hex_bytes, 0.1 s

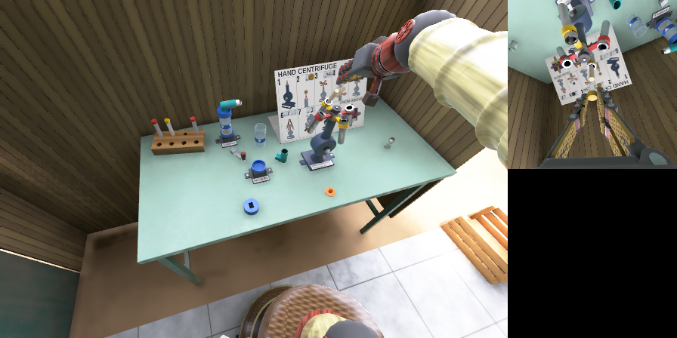R 267 339 572, -2 66 75, -99 -13 9, 19. Base. Camera 714, 0 81 59, 100 0 0

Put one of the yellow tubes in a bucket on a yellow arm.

831803866800800800E47800800800
